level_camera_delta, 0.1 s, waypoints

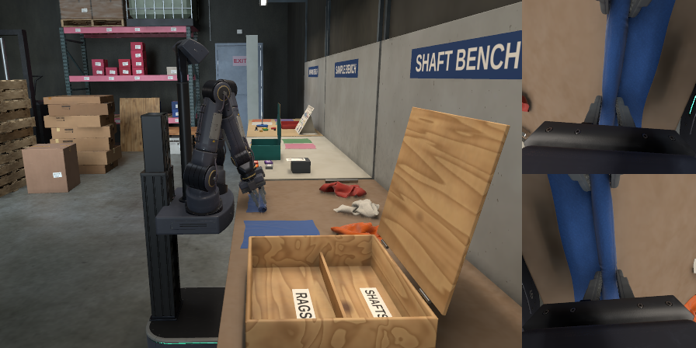R -6 549 1753, 39 92 0, 92 -39 1, 26. L -7 549 1894, 39 92 1, -92 39 -2, 26. Base. Camera 1374, 0 23 97, 100 1 0

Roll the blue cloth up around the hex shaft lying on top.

R500499499499500501514 L501499500500499501514 B500500500
